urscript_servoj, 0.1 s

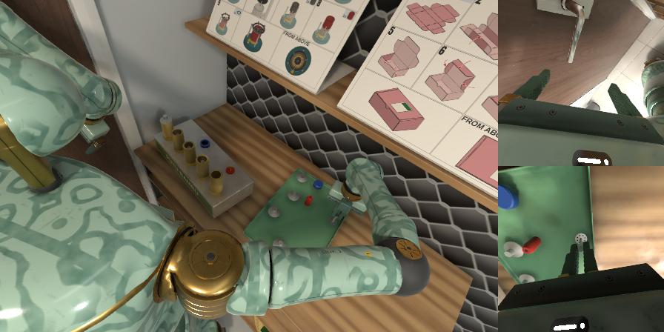R joints 93 72 -101 84 115 -88 52, 474 -499 57, -1 0 -100, -24 -97 1, 10. L joints 159 20 -131 138 156 -108 103, 310 251 283, 2 67 -74, -25 -72 -65, 110. Torso joints 290. Base. Camera -32 -308 772, 63 15 -76, 32 -94 8
servoj([1.6271, 1.2536, -1.7671, 1.4662, 2.0152, -1.5279, 0.9008]) # right
rq_move(231) # right
servoj([2.7753, 0.3567, -2.2934, 2.4100, 2.7184, -1.8891, 1.8027]) # left
rq_move(0) # left
set_torso([0.290])
set_base([0.000, 0.000, 0.0000])

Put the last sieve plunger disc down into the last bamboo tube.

servoj([1.6382, 1.2600, -1.7637, 1.4766, 2.0219, -1.5458, 0.9117]) # right
rq_move(254) # right
set_base([0.000, 0.000, 0.0001])
